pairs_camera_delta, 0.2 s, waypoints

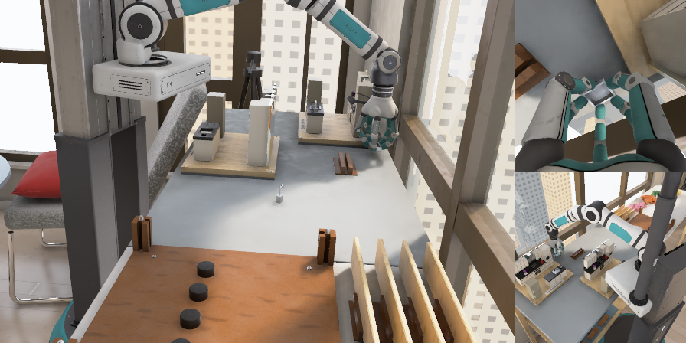R 360 -85 1569, -4 93 37, 100 4 -1, 36, tips 0 -26 146, 27 -8 146, 15 21 145, -15 21 145, -29 -9 147. Base. Camera 518, 4 -93 -37

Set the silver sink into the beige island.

position x=+1 y=-8 z=-4 grip=-15 thumb thumb_x=+0 thumb_y=+3 thumb_z=-1 index index_x=-9 index_y=+3 index_z=-3 middle middle_x=-3 middle_y=-5 middle_z=-2 ring ring_x=+3 ring_y=-5 ring_z=-2 little little_x=+9 little_y=+2 little_z=-3 | base forward=+0 left=+0 turn_left=+0.0
